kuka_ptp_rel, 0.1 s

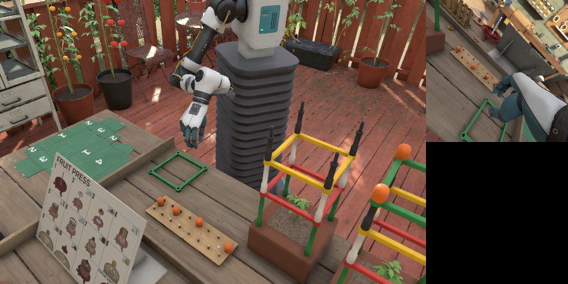R joints -3 34 121 3 -93 57, 397 -415 203, 2 0 -100, 69 -73 2, 31, tips 15 24 125, 24 70 126, 6 70 125, -10 40 66, -21 39 59. Torso joints 399. Base. Camera 1276 -650 869, -76 26 -59, 32 95 0

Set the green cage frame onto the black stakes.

PTP_REL {A1 -4.70, A2 0.56, A3 1.29, A4 -1.32, A5 1.71, A6 3.72}
GRIP(30.6)
